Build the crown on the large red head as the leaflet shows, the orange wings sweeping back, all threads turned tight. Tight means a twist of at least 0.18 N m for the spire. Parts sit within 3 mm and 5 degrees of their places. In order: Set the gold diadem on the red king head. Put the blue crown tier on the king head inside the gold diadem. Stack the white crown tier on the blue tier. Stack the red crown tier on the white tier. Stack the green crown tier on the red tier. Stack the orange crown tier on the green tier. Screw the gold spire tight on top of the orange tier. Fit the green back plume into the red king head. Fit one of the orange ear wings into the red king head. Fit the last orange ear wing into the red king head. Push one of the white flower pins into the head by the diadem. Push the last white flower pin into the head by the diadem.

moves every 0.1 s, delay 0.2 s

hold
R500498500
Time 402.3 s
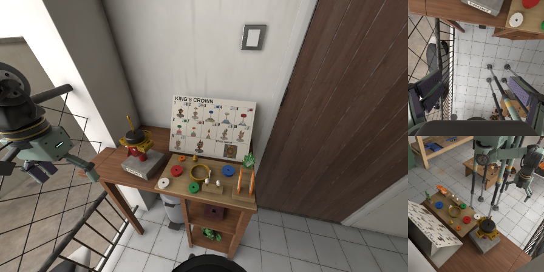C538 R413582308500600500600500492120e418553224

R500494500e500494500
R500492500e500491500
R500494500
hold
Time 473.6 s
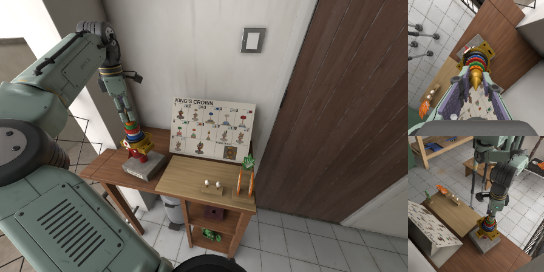C538 R427570370500600500476500597025e431542286

R501500500499556500500e500504503
R501500500499556500500
R501500500500557500500
R501500500500558500500e498507503
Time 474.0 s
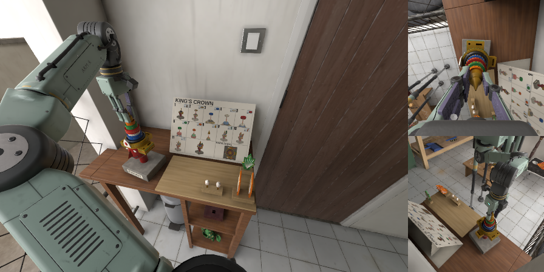C538 R427570370500600500554500584025e430544287

R501500500500558500500
R501500500500557500500e499504502
R501500500500557500500
R501500500500557500500e500502502
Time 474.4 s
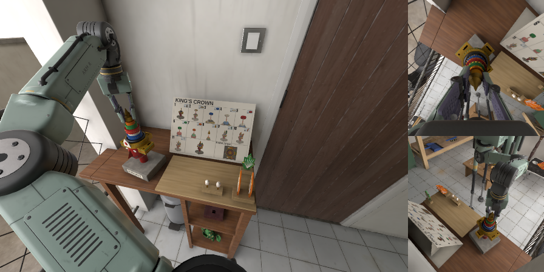C538 R427570370500600500599500517025e429547288

R501500500500557500500
R501500500500556500500e500502501
R501500500500557500500
R501500500500558500500e500499499
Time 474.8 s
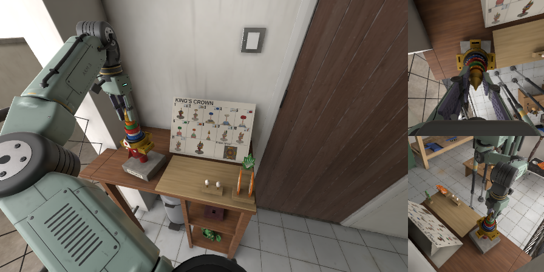C538 R427570370500600500580500440025e429548289

R501500500500557500500
R501500500500557500500e500499499
R501500500500557500500e500499499
R501500500501557500500e499499498
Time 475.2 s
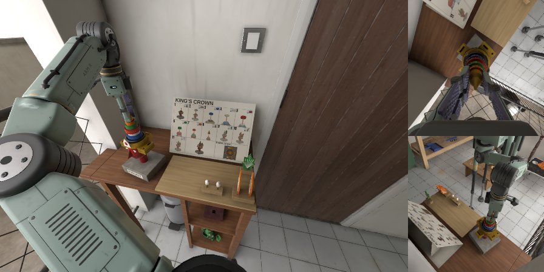C538 R427570370500600500511500401024e429549289

R501500500500556500500e500500499
R501500500500558500500e500500499
R501500500500558500500e500499499
R501500500500556499500
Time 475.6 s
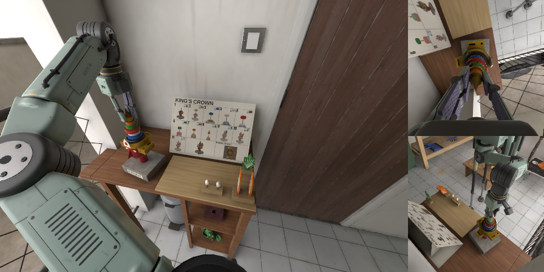C538 R427570370500600500435500424024e429548289

R501500500500544499500e500500500
R501500499500529499511
R501500499500515500500
hold
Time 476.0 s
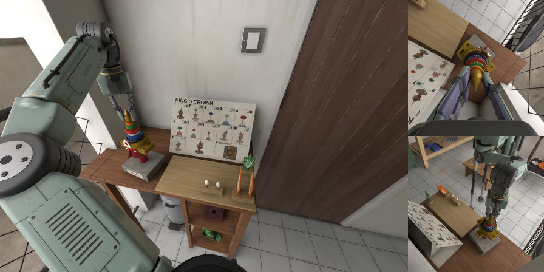C538 R427570370500600500403500477026e429548289

hold
R500500500500500499500
hold
hold
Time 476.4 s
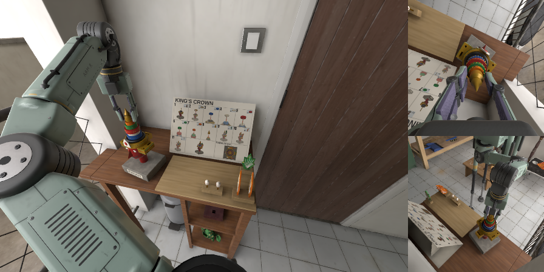C538 R427570370500600500402500482036e429549289

R500500500500488500500
R500500500500475500500
R500500500500461500500e501495497
R500500500500450500500
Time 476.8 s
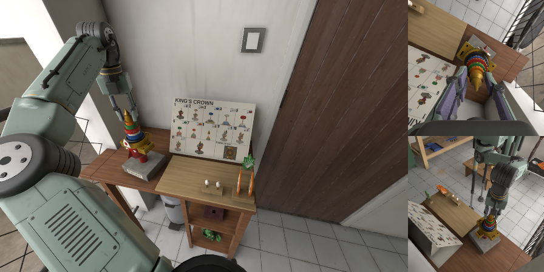C538 R427570370501600500406501466036e429549289

R500499500500444500500e501493497
R500500500500443500500
R500500500500443500500e501494497
R500500500500443500500
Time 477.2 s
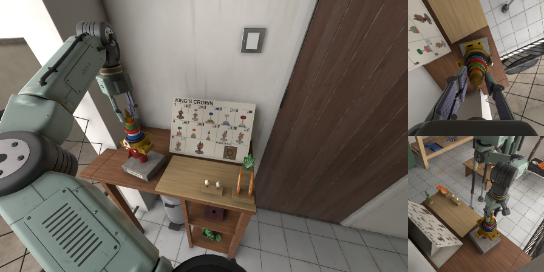C538 R427570370500600500456500410036e429547287

R500500500500444500500e502494497
R500500500500443500500
R500500500500443500500e503492497
R501500500500442500500
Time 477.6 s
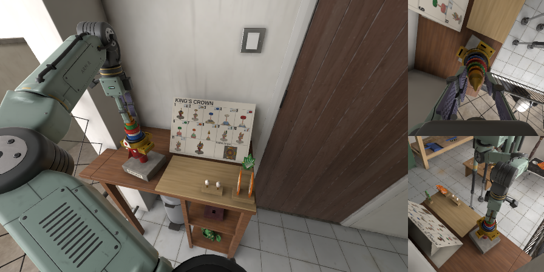C538 R427570370500600500535500406036e430544286

R500500500500442500500e503491497
R500500500500443500500
R500499500500443500500e504491498
R500500500500444500500
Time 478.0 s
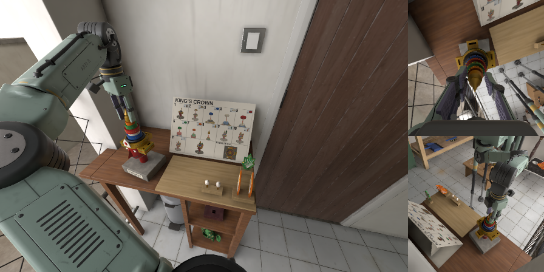C538 R427570370499600500593501463036e431541285

R500500500500442500500e504491497
R500500500500442500500
R500500500500442500500
R500500501500443500500e501501500
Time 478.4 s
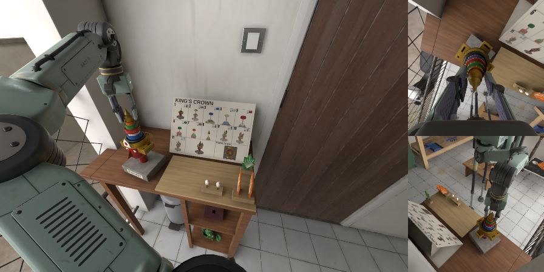C538 R427570370500600499591501542036e433538285

R500500501501444500500
R500500500500443500500e499503500
R499499500500443500500
R500500500500442500500
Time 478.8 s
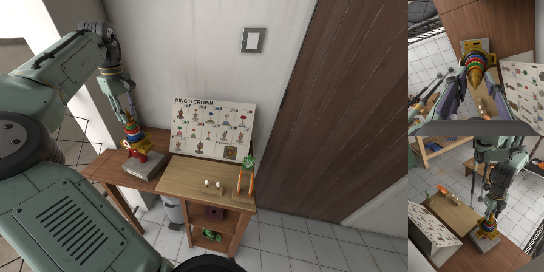C538 R427570370500600500532500595036e433537285

R500500500500443500500e499500499
R500500500500443500500
R499500500500443500500
R500500500500446500500e499503500
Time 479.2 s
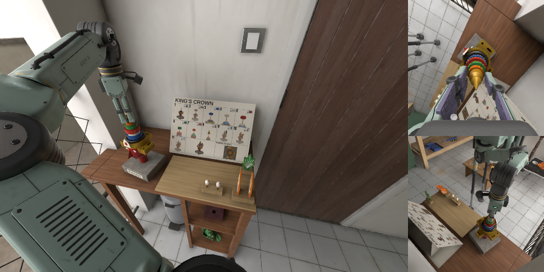C538 R427570370500600500451500587036e433538285

R500500500500459500500
R500501500500473500478
R500500500500486500500
hold
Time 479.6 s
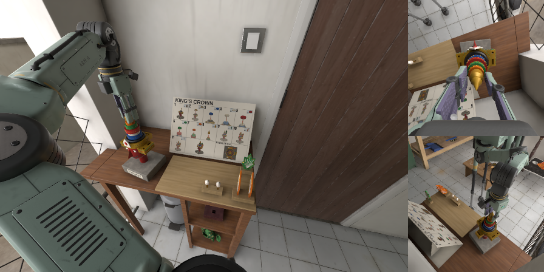C538 R427570370500600500410500544036e433538285

hold
hold
hold
R501500499500503500500
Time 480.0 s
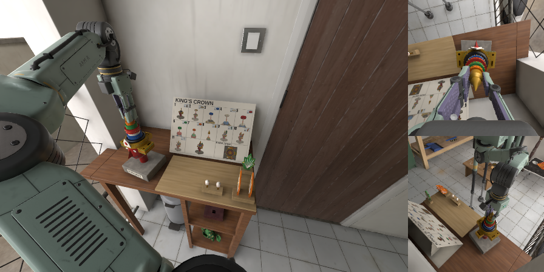C538 R427570370500600500408500540025e433538285

R501500499500512500500
R501500499500524500500
R501500499499539499500e498505503
R501500499499551499500
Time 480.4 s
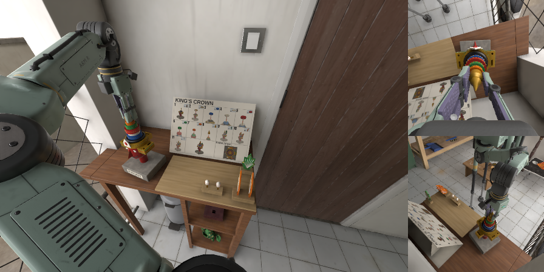C538 R427570370500600500416499554025e432539284

R501500499499557499500
R501500500499557500500e499507504
R501500500499557500500
R501500500499557500500
